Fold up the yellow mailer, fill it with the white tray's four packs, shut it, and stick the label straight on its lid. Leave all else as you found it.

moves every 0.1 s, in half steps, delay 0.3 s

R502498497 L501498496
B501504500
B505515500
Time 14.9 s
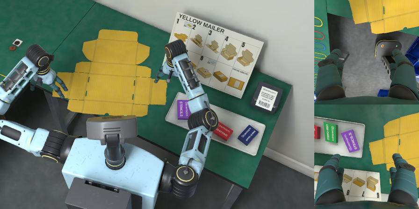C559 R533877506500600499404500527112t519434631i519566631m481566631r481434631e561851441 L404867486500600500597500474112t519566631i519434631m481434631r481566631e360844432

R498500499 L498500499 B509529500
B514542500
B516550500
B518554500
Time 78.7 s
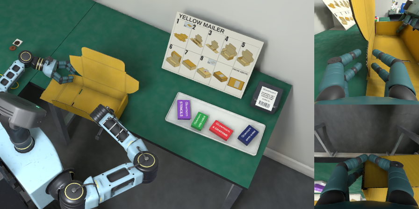C559 R468917470514595528410500544005t519493629i519514629m481527630r481485629e505853394 L413907534593531480477507403025t519520631i519479631m481480631r481520631e329893475

Ri500477487 L579422402510528559500e487400591
Rt500508496i500487494m500482495r500515493 L616454408513516551500e508394603
Rt500502500i500497500m500493499r500506498 L630478416515508542500e528390606
Rt500495503i500507503m500504501r500496502 L623492424514502537500e553412598
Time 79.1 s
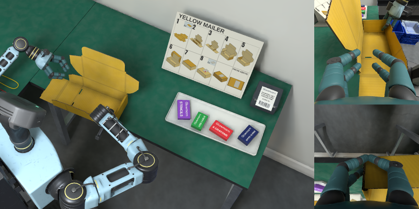C559 R468917470514595528410500544000t519499627i519509626m481523629r481489628e505853394 L413892523576555466459502409026t519521631i519478631m481479631r481521631e323880485

Ri500507503m500505501r500496502 L621498430516498535500e595474583
L628500430517496534500e644526570
Rt500506497i500492496m500490497r500509496 L645500426520498536500
Rt500515492i500478489m500475492r500522489 L663500419523500541500
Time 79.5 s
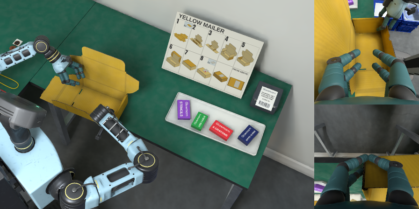C559 R468917470514595528410500544002t519495629i519513629m481526630r481486629e505853394 L432890511560574469455499411026t519521631i519478631m481479631r481521631e330866501

Rt500517489i500473485m500470488r500526485 L670502420525500545500e747512532
Rt500512493i500481490m500477491r500521489 L667508423529500548500
Rt500505498i500491496m500487497r500511495 L658514428530500546500
Rt500499501i500501500m500498500r500502499 L649522434528500545500
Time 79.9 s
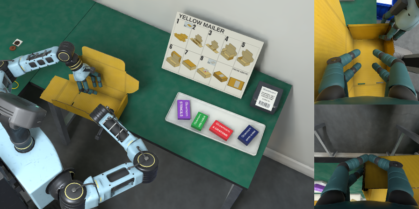C559 R468917470515595528410501544000t519499627i519509627m481523629r481489628e505853394 L454892501543587476455497411027t519521631i519478631m481479631r481521631e360874509

Rt500495502i500507502m500505501r500496501 L622520446524498537500
Rt500495502m500504501r500496501 L578512462519498525500
Rr500497501 L539504480511498511500
Rt500506497i500490496m500488497r500509496
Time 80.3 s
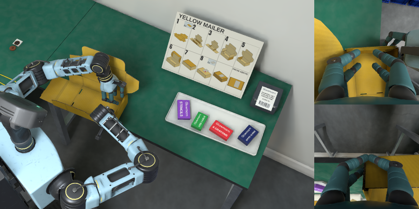C559 R468917470514595528410500544000t519497628i519512628m481524630r481488629e505853394 L477895491520597488455498411027t519521631i519478631m481479631r481521631e394869505

Rt500515491i500477489m500475491r500522489
Rt500518489i500473485m500470488r500526486
Rt500512493i500482490m500477491r500520489
Rt500505497i500491496m500488496r500511495
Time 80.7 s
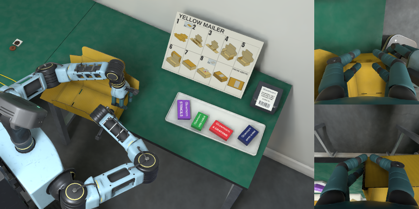C559 R468917470514595528410500544000t519498627i519510627m481523630r481489628e505853394 L481896489515599492456500410027t519521631i519478631m481479631r481521631e401866502

Rt500499501i500501501m500499500r500501500
R497496495t500495503i500507503m500505501r500495502
hold
Rt500498501i500503501m500501500r500499500
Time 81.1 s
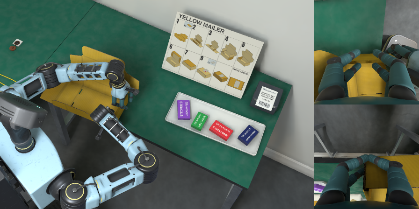C559 R468917470514595528410500544000t519498627i519510627m481522629r481490628e505853394 L482896489515599493456500410027t519521631i519478631m481479631r481521631e401866502

Rt500509495i500487494m500485496r500513494
Rt500517490i500475486m500472490r500525487
Rt500517490i500475486m500471489r500525486
Rt500510495i500484492m500481493r500517492
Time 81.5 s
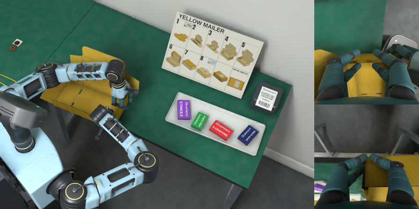C559 R468916470514595528410500544001t519496629i519513628m481526630r481487629e506853394 L481896489515599493456500410027t519521631i519478631m481479631r481521631e401866502

Rt500503499i500494498m500491498r500507497
Rt500496502i500504502m500502501r500498501
Rt500495502i500507502m500505501r500495502
hold
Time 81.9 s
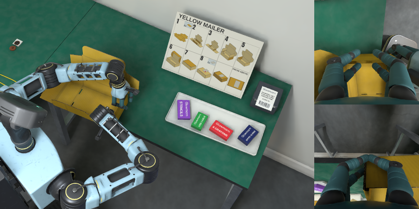C559 R468916470514595528410500544000t519498628i519510628m481522630r481490628e506853394 L482896489515599493456500410027t519521631i519478631m481479631r481521631e401866502

Rt500503499i500496498m500495498r500504498
Rt500512494i500482492m500481494r500517492
Rt500518489i500473485m500470488r500526485
Rt500513492i500479489m500476491r500522488
Rt500506497i500489495m500487496r500512495
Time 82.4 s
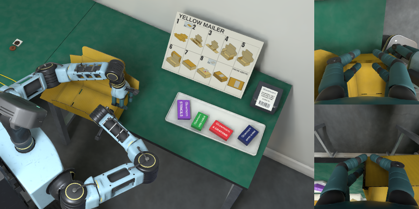C559 R468916470514595528410500544000t519496629i519513628m481525630r481488629e506853394 L481896489515599493456500410027t519521631i519478631m481479631r481521631e401866502

Rt500499500i500499499m500498499r500502499
Rt500495502i500507502m500506501r500495501
Rt500495502r500495501
Rt500498501i500503501m500501500r500499500
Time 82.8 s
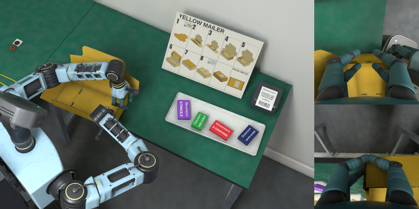C559 R468916470514595528410500544000t519499627i519510627m481521629r481490628e506853394 L482896489515599493456500410027t519521631i519478631m481479631r481521631e401866502

Rt500508496i500488495m500485496r500513495
Rt500517490i500475487m500472490r500524487
Rt500517490i500475486m500472489r500525486
Rt500510495i500484492m500482493r500516491
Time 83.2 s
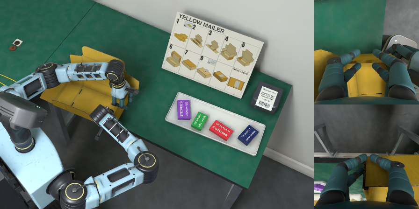C559 R468916470514595528410500544004t519494629i519515629m481526630r481487629e506853394 L481896489515599493456500410027t519521631i519478631m481479631r481521631e401866502

Rt500503499i500494498m500492498r500507497
Rt500497502i500504502m500503501r500497501
Rt500495502i500507502m500506501r500495502
Ri500506502
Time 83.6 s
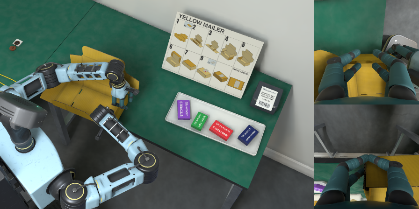C559 R468916470514595528410500544000t519498627i519509627m481521629r481490628e506853394 L482896489515599493456500410027t519521631i519478631m481479631r481521631e401866502

Rt500503499i500495498m500494499r500506498
Rt500513493i500481491m500479493r500519491
Rt500518489i500473484m500470488r500526485
Rt500513492i500480488m500476490r500521488
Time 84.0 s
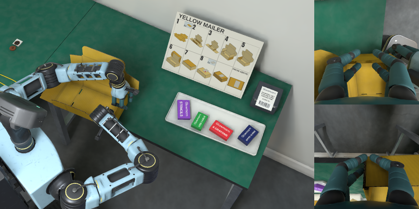C559 R468916470514595528410500544003t519495629i519514629m481526630r481487629e506853394 L481896489515599493456500410027t519521631i519478631m481479631r481521631e401866502

Rt500506497i500489495m500487496r500511495
Rt500500501i500499500m500498500r500502500
Rt500494503i500507503m500506501r500494502
Rt500495502m500506501
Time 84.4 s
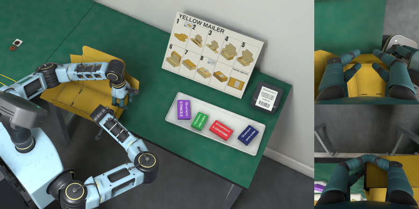C559 R468916470514595528410500544000t519499627i519509627m481521629r481491628e506853394 L482896489515599493456500410027t519521631i519478631m481479631r481521631e401866502

hold
Rt500506497i500493497m500492498r500507497
Rt500515492i500479489m500477492r500520490
Rt500519489i500472484m500469488r500526485
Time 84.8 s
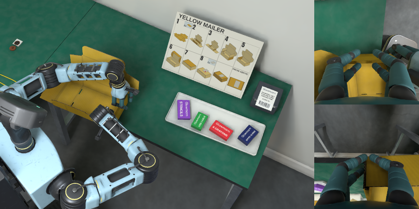C559 R468916470514595528410500544005t519494630i519515629m481527630r481486629e506853394 L481896489515599493456500410027t519521631i519478631m481479631r481521631e401866502

Rt500513492i500479488m500476490r500521488
Rt500507497i500488495m500487496r500511495
Rt500500501i500498499m500498499r500502499
Rt500495502i500506502m500506501r500494502
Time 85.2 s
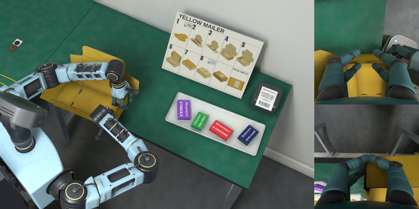C559 R468916470514595528410500544000t519499627i519509627m481520629r481492627e505853394 L482896489515599493456500410027t519521631i519478631m481479631r481521631e401866502

Rt500495502i500506502r500495502
hold
Rt500505498i500493498m500492499r500507498
Rt500514492i500479490m500478493r500519490
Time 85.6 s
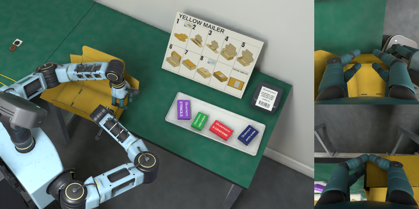C559 R468916470514595528410500544002t519495629i519513629m481525630r481488629e505853394 L482896489515599493456500410027t519521631i519478631m481479631r481521631e401866502

Rt500519489i500472484m500470488r500526485
Rt500513492i500479488m500476490r500521488
Rt500507497i500488494m500487496r500511495
Rt500500501i500498499m500498499r500502499
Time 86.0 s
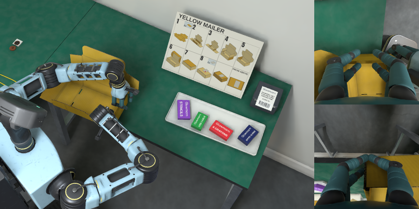C559 R468916470514595528410500544000t519499627i519509627m481521629r481491628e505853394 L482896489515599493456500410027t519521631i519478631m481479631r481521631e401866502

Rt500495502i500506502m500506501r500494502
Ri500506502m500506501
hold
Rt500505498i500493498m500492499r500507498
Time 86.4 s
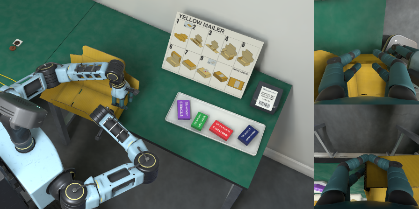C559 R468916470514595528410500544000t519497629i519511628m481522629r481490628e506853394 L482896489515599493456500410027t519521631i519478631m481479631r481521631e401866502

Rt500514493i500480490m500478493r500519491
Rt500518489i500473484m500470488r500526485
Rt500513492i500479487m500476490r500521488
Rt500507496i500488494m500487495r500512494
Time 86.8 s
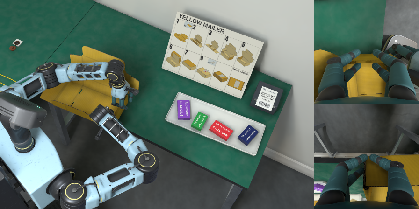C559 R468916470514595528410500544000t519498628i519510628m481522630r481490628e506853394 L481896489515599493456500410027t519521631i519478631m481479631r481521631e401866502

Rt500500501i500498499m500498499r500502499
Rt500495502i500506502m500506501r500494502
Rt500495502
hold
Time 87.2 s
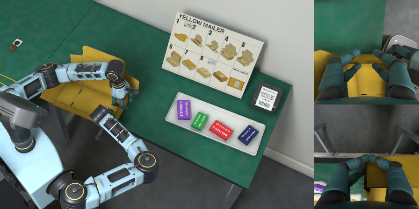C559 R468916470514595528410500544000t519499628i519510627m481520629r481492628e506853394 L482896489515599493456500410027t519521631i519478631m481479631r481521631e401866502

Rt500505498i500493498m500493499r500507498
Rt500514493i500480490m500480493r500520491
Rt500499502i500502502m500498501r500501502
Rt500495503i500504503m500504502r500493503
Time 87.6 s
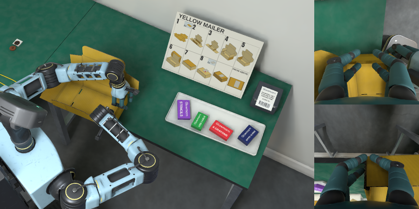C559 R468916470514595528410500544003t519495629i519514629m481524630r481488629e506853394 L482896489515599493456500410027t519521631i519478631m481479631r481521631e401866502

Ri500505503
Rt500498501i500501502r500495501
Ri500499501
Rt500501500i500497500
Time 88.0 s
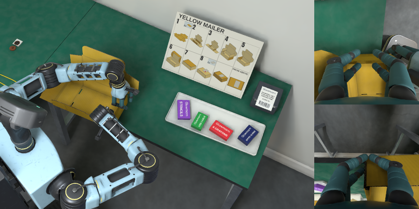C559 R468916470514595528410500544003t519494631i519514630m481524631r481487631e506853394 L481896489515599493456500410027t519521631i519478631m481479631r481521631e401866502

Ri500496500
Ri500496500
Ri500496500
Rt500499500i500496500
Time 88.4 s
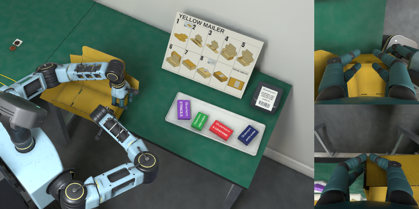C559 R468916470514595528410500544001t519494631i519512631m481526631r481484631e506853394 L481896489515599493456500410027t519521631i519478631m481479631r481521631e401866502

Ri500495500
Rt500501500m500498500r500501500
Rt500509496i500487494m500484496r500514495
Rt500517491i500477485m500472489r500526487
